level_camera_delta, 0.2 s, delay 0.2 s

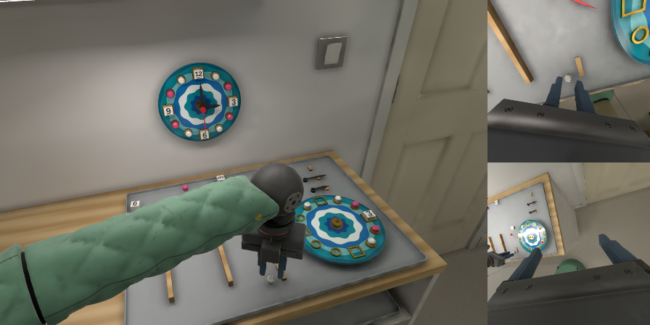R 539 231 586, -26 93 28, 94 17 30, 110. L 47 534 399, 0 100 0, 97 0 -23, 25. Camera 583, -1 57 82, 100 2 0

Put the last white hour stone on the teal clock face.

R500500500500500500500 L499503499500500500500
